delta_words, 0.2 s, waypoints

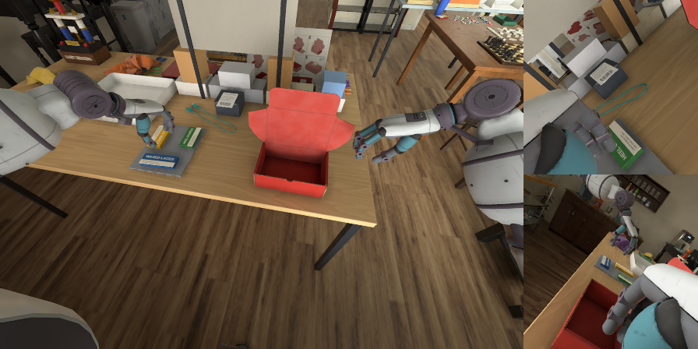R 315 440 409, -27 96 6, -94 -27 21, 34, tips 21 31 153, 30 85 155, 6 85 154. L -351 481 541, -4 100 6, -42 4 -91, 61, tips 21 -18 153, 30 -98 155, 6 -99 155. Base. Camera 629, 0 79 61, 100 0 0

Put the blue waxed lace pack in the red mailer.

R right 0 open 1t500500500i500500500m500500500 L left 27 down 13 away 2 tipnear 2 ccw 10 open 6t500504500i500496500m500496500 B500500500
